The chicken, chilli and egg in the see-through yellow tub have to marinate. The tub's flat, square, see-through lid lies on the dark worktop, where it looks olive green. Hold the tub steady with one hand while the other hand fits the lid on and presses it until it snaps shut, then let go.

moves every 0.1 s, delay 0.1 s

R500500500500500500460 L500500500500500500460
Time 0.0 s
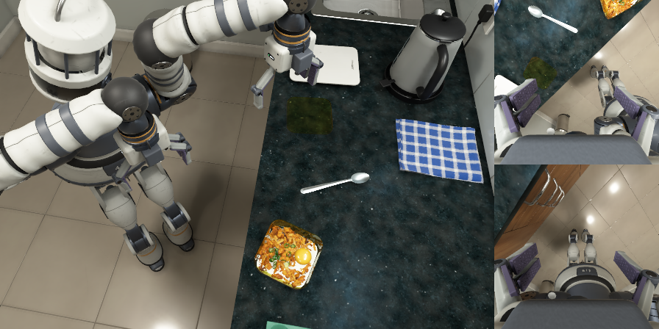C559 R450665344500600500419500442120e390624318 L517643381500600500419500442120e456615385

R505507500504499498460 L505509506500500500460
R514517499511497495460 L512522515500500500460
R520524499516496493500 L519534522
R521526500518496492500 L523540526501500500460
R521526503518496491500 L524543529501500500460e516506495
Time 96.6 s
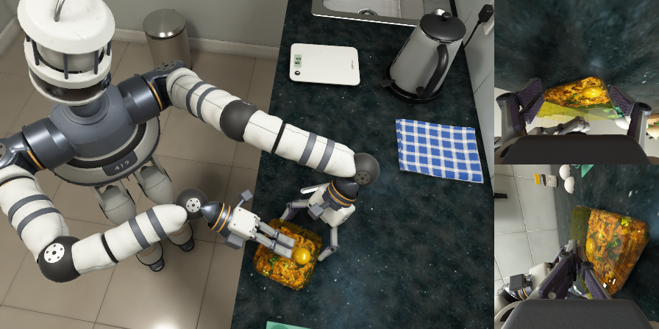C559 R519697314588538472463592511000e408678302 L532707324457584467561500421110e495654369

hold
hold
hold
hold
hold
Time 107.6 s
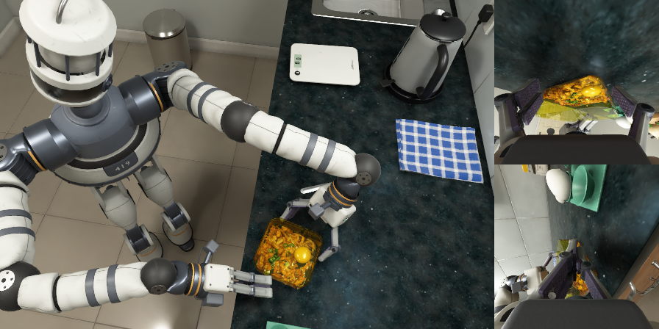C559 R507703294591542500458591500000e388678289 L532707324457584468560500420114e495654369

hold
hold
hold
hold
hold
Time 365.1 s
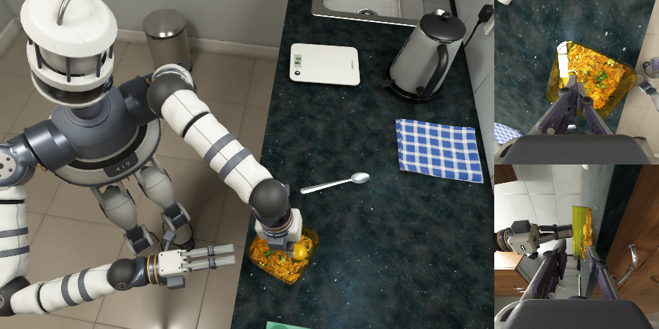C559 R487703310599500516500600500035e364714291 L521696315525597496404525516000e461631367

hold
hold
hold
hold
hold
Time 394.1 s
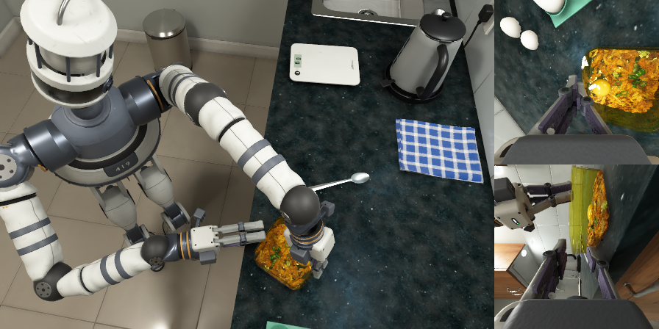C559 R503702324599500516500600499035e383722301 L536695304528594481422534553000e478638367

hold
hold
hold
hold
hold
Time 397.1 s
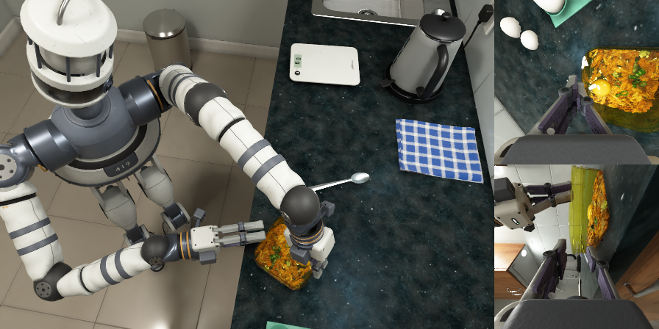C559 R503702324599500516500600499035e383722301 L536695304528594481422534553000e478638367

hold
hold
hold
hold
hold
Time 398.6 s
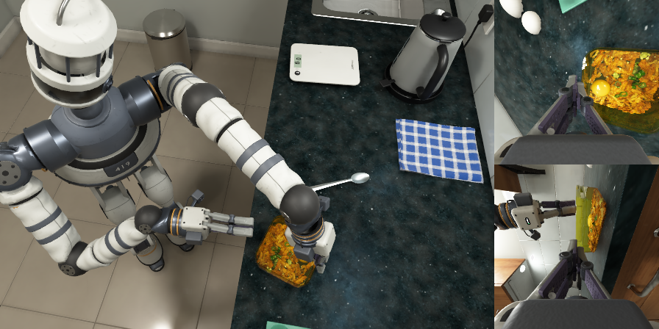C559 R499700328599500485500600499000e389740327 L538695307531594486414534539000e477638366

L500496503501497500500
L496487510500492500500
L491479517500486500500
L492483514500489500500
L497494506
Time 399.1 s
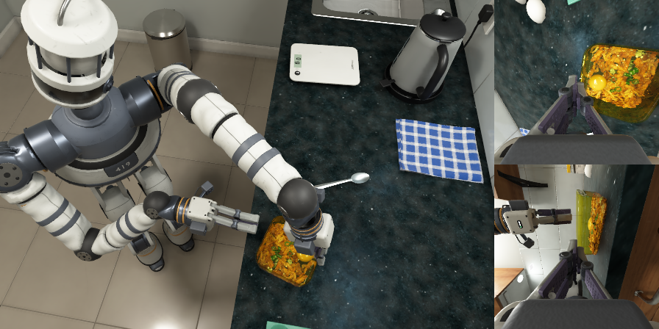C559 R500700330598500479500600500000e391740330 L536689312533594490410534526000e472633368

hold
hold
hold
hold
hold
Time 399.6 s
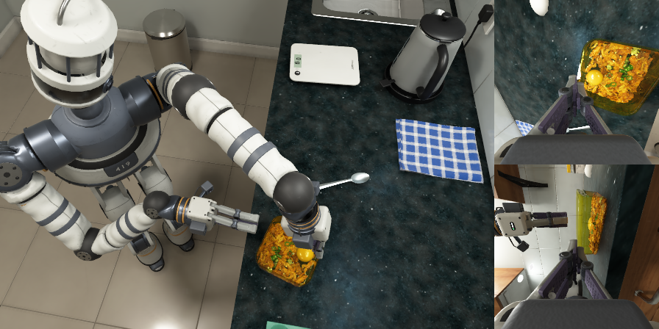C559 R500700329598500479500600500000e391740331 L536688313533594491409534525000e472633368

L500501499
R500500500
hold
L500501500
hold
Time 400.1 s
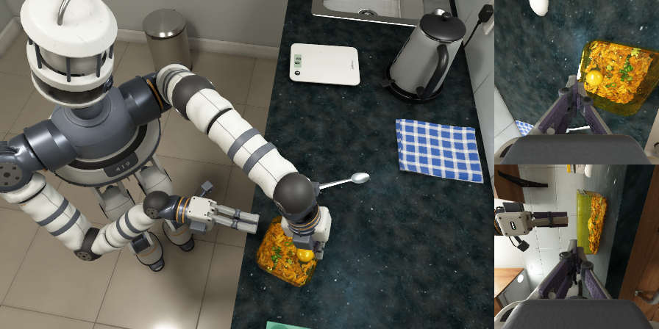C559 R500700329598500479500600500000e391740330 L536689312533594491409534525000e472634368

hold
hold
hold
hold
hold
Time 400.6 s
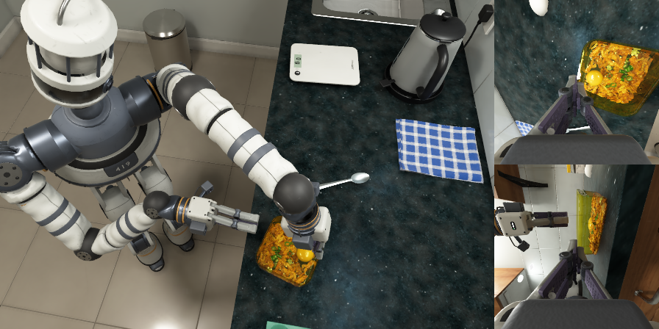C559 R500700329598500479500600500000e391740330 L536689312533594491409534525000e472634368

hold
hold
hold
hold
L499500505500492503540
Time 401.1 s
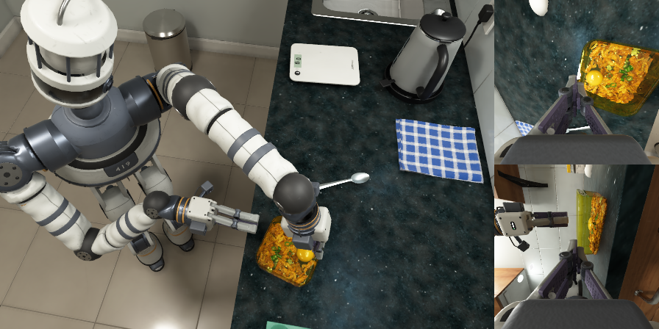C559 R500700329598500479500600500000e391740330 L536689312533594491409534525000e472634368

L497500511500485505540
L497501514501482506540
L497501513501482507540
L497501513501482507540
L498500513501482507540
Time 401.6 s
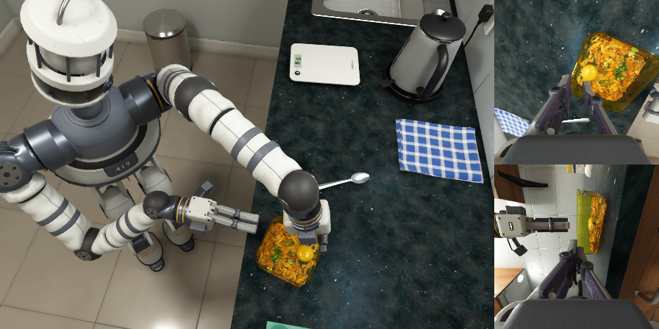C559 R500700329598500479500600500000e391740330 L534689318525597499403525500046e475635368

L497500514501482507540
L497500513501482507540
L497501513500482506500
L497501513500482506500
L497501514501482507500
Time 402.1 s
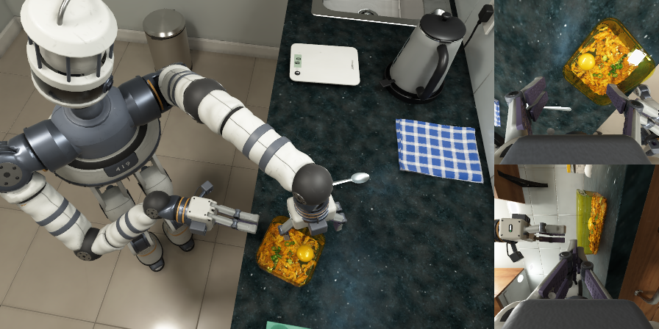C559 R500700329598500479500600500000e391740330 L533689324513599506406514469100e478636369

L497500513501482507500
L497500513501483507500
L497500513500483507500
L497500513500482507500
L497501513501482506500
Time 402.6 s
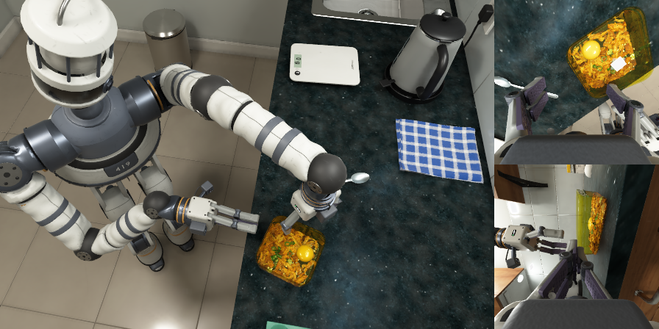C559 R500700329598500479500600500000e391740330 L531689331498600508419503441100e482636371

L500502510501483506500
L503503508501484506500
L506503507501484506500
L506503506500484506500
L506504506500483506500
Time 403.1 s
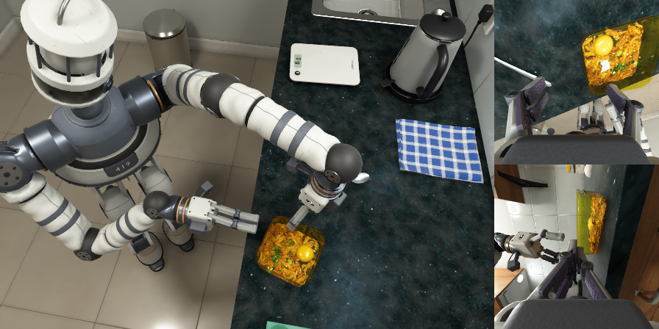C559 R500700329598500479500600500000e391740330 L532690336486599507441497419100e488639374

L506504507500483506500
L506504507501484506500
L506503507500484506500
L506503506500484506500
L505503506500483506500
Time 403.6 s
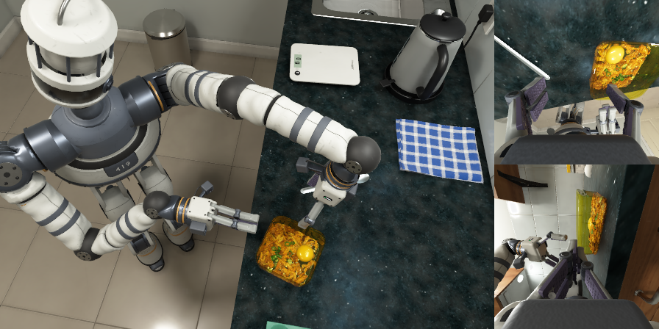C559 R500700329598500479500600500000e391740330 L535692339474597501468492406100e495643377

L506504506501483506500
L506503506500484506500
L506504507500484506500
L505504506500484506500
L505505503500484506500
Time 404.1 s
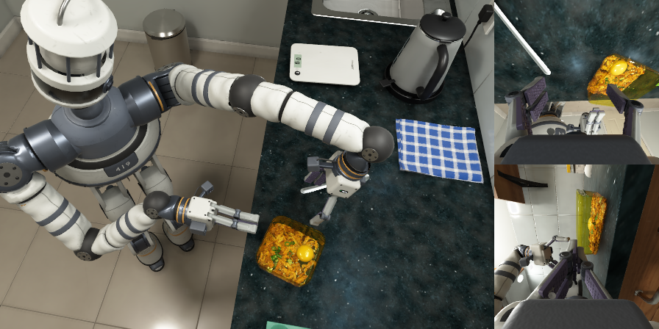C559 R500700329598500479500600500000e391740330 L538693343465593492498491400100e501645381

L505507500500485506500
L505508499500486505500
L504508498500486505500
L504508498500485505500
L505509498501485505500
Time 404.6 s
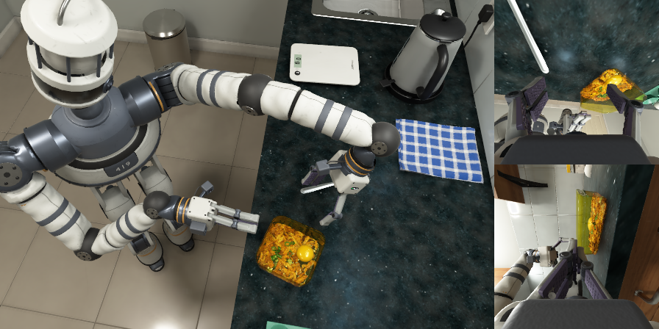C559 R500700329598500479500600500000e391740330 L540697342459589482525492404100e504648384

L505508498501486505500
L504508497500486505500
L503509489500487505500
L501511480500487504500
L501512473500488504500
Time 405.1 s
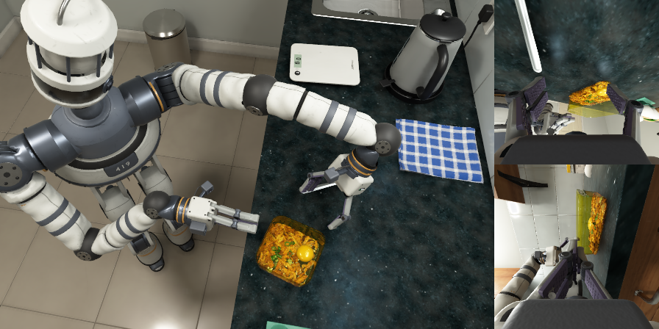C559 R500700330598500479500600500000e391740330 L542701339456586473549497413100e507653384

L499510473499489504500
L492508478500493502500
L485504481e485487487
L484502486
L489501491
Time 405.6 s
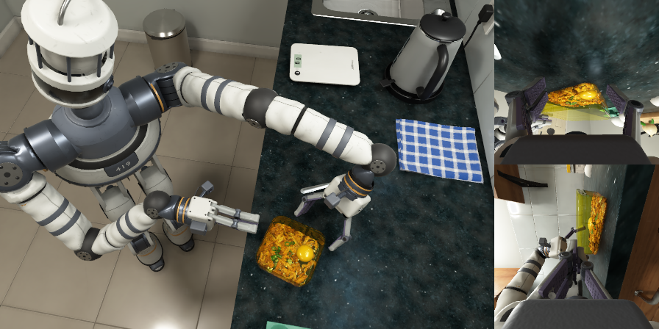C559 R500700329598500479500600500000e391740331 L538706328457584467560500420100e504654379

L494501497
hold
L499500500
hold
hold
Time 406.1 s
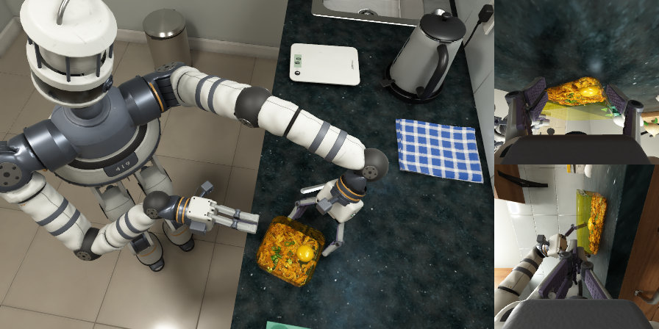C559 R500700329598500479500600500000e391740330 L536706326457584467560499420100e502652378

hold
hold
hold
hold
hold
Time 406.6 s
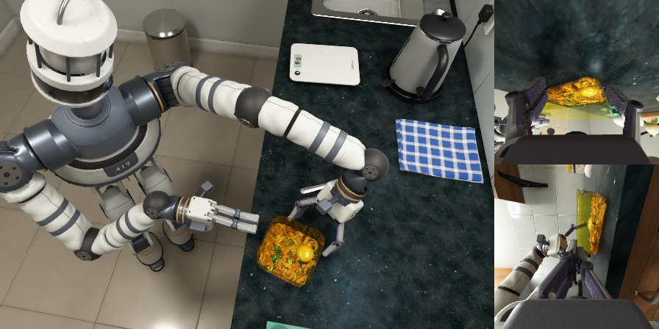C559 R500700329598500479500600500000e391740330 L536706326457584467560499420100e502652378

hold
hold
hold
hold
hold
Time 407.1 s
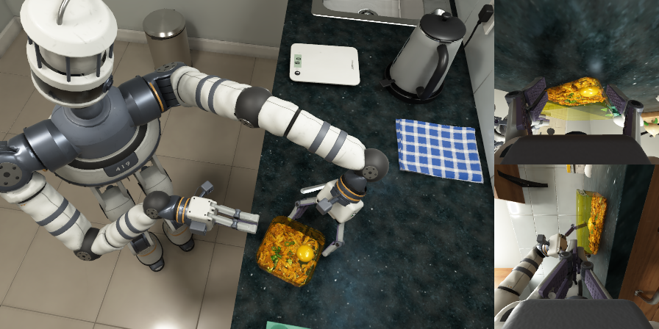C559 R500700329598500479500600500000e391740330 L536706326457584467560499420100e502652378

hold
R507500506
R514500511
R515500509
R511500503
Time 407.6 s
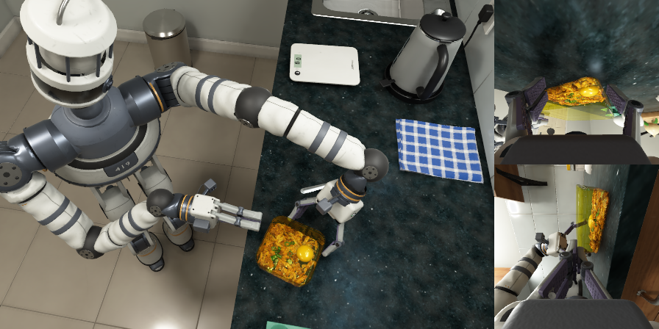C559 R504700332598500479500600500000e395739333 L536706326457584467560499420100e502652378

R507500499
R506500498 L499500499
R505500498e503496492 L498500499
R505500497e503495489 L497500499
R505500497e503495492 L497500501
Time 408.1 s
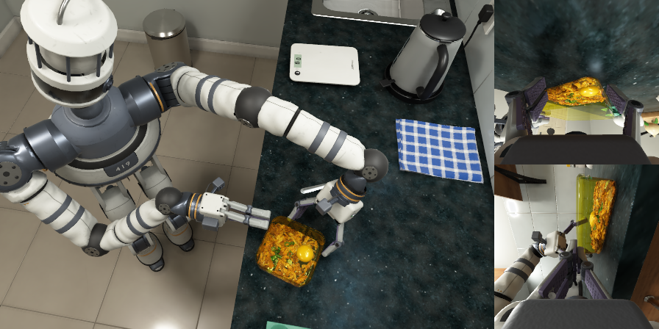C559 R508700332598500479500600500000e397737331 L536706326457584467560499420101e502651378

R506500497 L497499502
R505500497 L496499502500501501497
hold
hold
hold
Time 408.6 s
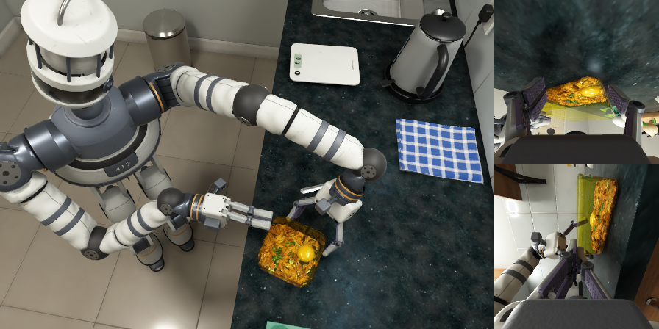C559 R508700332598500479500600500000e397737330 L535706326458584467561499421102e501650378

hold
hold
hold
hold
hold
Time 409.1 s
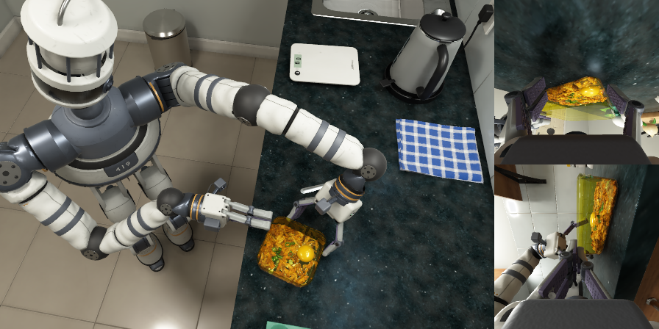C559 R508700332598500479500600500000e397737330 L536706326458584467561499421101e501650378

hold
hold
hold
hold
hold
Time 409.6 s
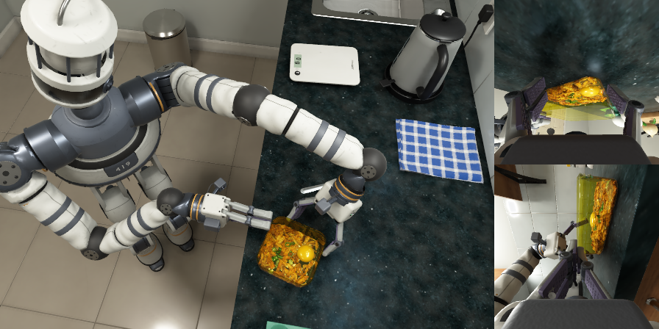C559 R508700332598500479500600500000e397737330 L536706326458584467561499421101e501650378

R505501497 L495500501
R506501496 L494500501
R507501496 L492499501
R508501495 L492499502500502501508
L492499502499503501506
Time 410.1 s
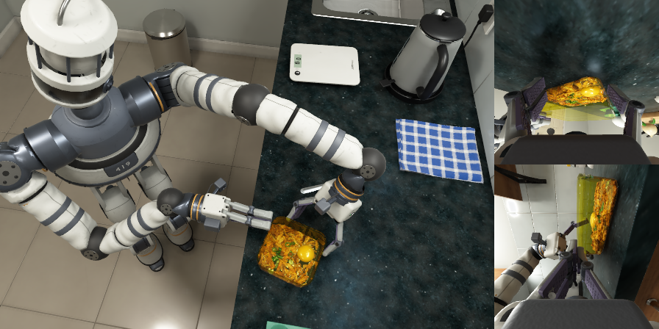C559 R508699331598500479500600500000e397736330 L535706326458584466562499422102e500649378

hold
hold
L492499501500504501506
L492499501500504501504
hold
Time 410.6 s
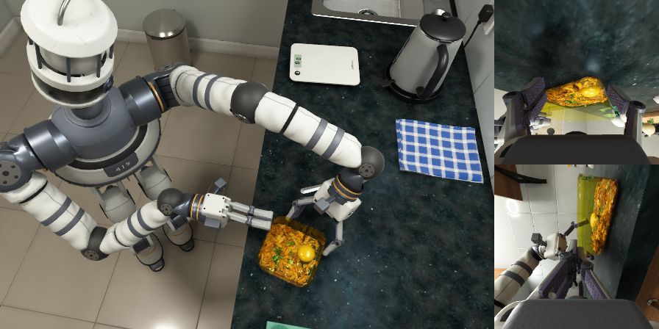C559 R508699331598500479500600500000e397736330 L535706326459584465563499422103e500648378

hold
hold
hold
hold
L492499501500504501506
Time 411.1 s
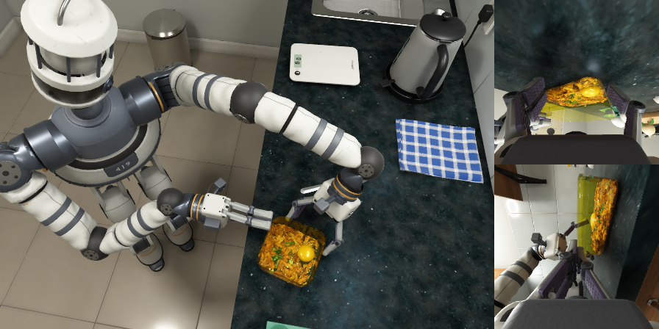C559 R508699331598500479500600500000e397736330 L535706326459585466563499422103e500648378

hold
hold
L492499501499504502500
hold
L493499501499504502510
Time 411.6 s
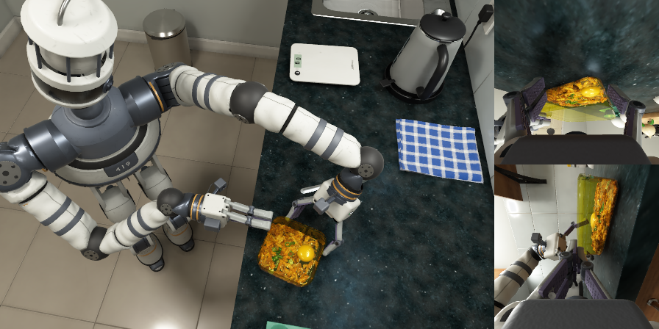C559 R508699331598500479500600500000e397736330 L535706326459585466563499422103e500648378

R506503497 L494499501
R502501499 L498500501
R499501499 L499500501
R498500500 L501500500
R498500499500498500500 L500500500500500500490
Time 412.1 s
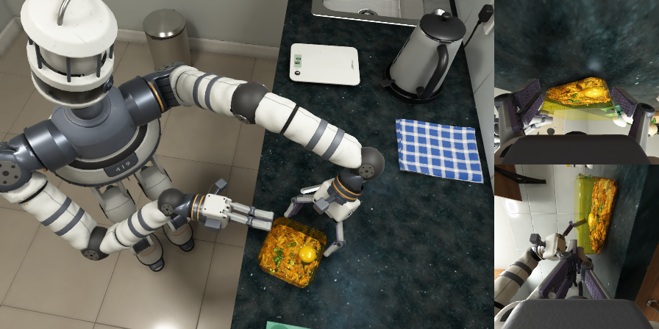C559 R509700331598500479500600500000e397736330 L535706326457584466561499421113e501649378

R497500498500495500500 L498500502500496500500
R495500495499490500500 L496499503500492500500
R494500493499487500500 L494499505500488500500
R493501489500484500500 L491500507500485500500
R494501488500481500500 L489500507500483500500
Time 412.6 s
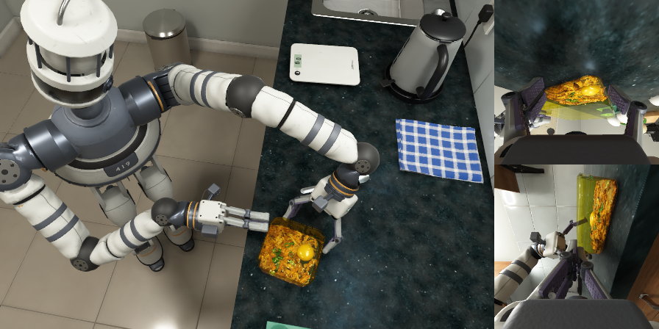C559 R506700329600500493500600499000e390732315 L534706328463584460572499430105e495639379

R494500487500480500500 L488500506501482501500
R494500487500480500500 L487500505501482501500e476479500
R496500489500480500500 L487500504501483501500e476482499
R497500490500482500500 L488500503501485501500e477485499
R499499486500484501500 L488500502500485501500e478487498
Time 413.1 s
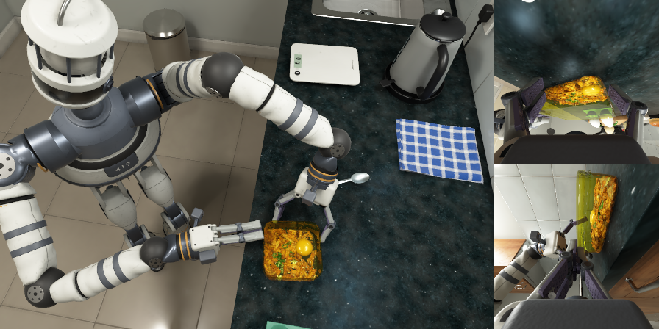C559 R502700324596499528501600500000e382703290 L529706331479584450591498458105e483628380

R499499481500484501500 L487500501500484501500e476487498
R499499479500483501500 L485500501501483501500
R500499483499482502500 L486500500501484501500
R502500488499483502500 L488500500500485501500
R502500491499485501500 L490500499500487501500
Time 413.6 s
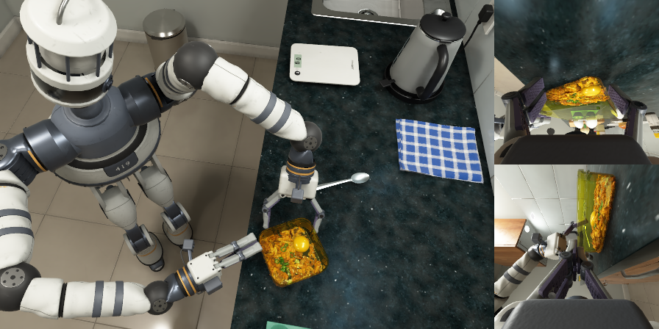C559 R501700315584499555501600500000e392674291 L523706331495584446599498488105e470622379

R502500493499488501500 L491500499500490501500
R503500495499490500500 L492500498500492501500
R502500497500493500500 L495500499500495501500
R499501498 L498500501
R497500499 L500500502
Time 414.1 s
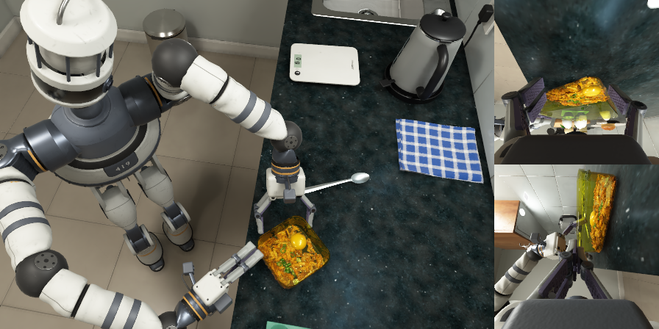C559 R501700311572500569500600500000e400677295 L521706331504584446600498505104e464621379

hold
hold
hold
hold
hold
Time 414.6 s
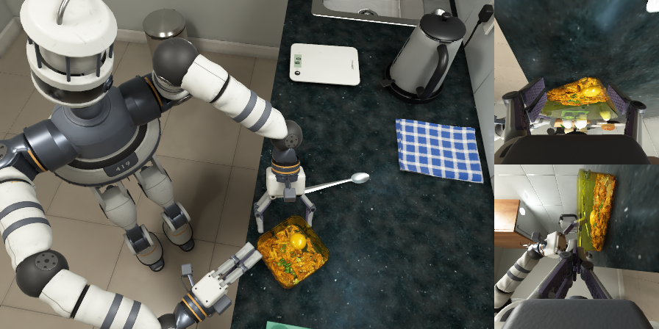C559 R500700311572500569500600500000e399677295 L521706332503584446600499504104e464621379

hold
R499500500 L500499500
hold
hold
hold
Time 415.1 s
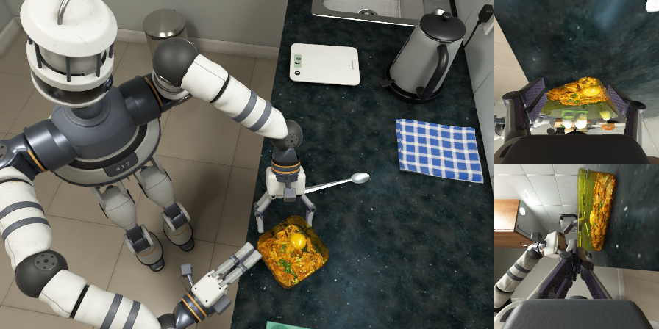C559 R500700311572500569500600500000e399677295 L521706332503584446600499504104e464621379

R501500493500501500500 L500497509
R503500486500502500500 L500493518500499501500
R506500485500503501500 L502484524500497505500
R509501487500503501500 L504478524500496509500
R507501492 L504484517500497507500
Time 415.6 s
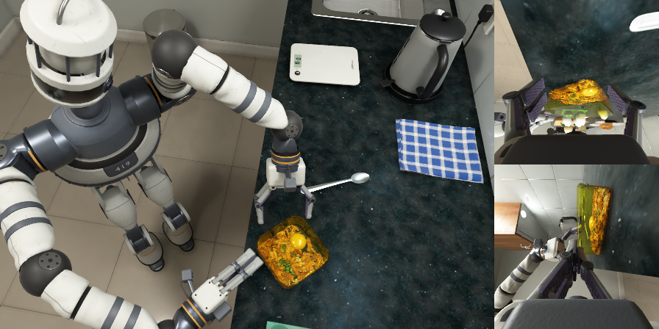C559 R501700306574500567500600500000e402679296 L521701339501584446600503507104e464617384

hold
hold
hold
L500500500
L503498500500498504460
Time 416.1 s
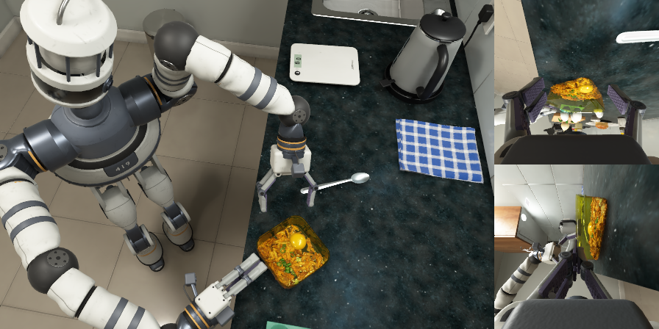C559 R503700305575500566500600500000e403679297 L522698342499584446599507509104e465617385

L509496500500495510460
L514496500501493514460
L517496501501492515500
L516495501500491515460
L516495501500491515460
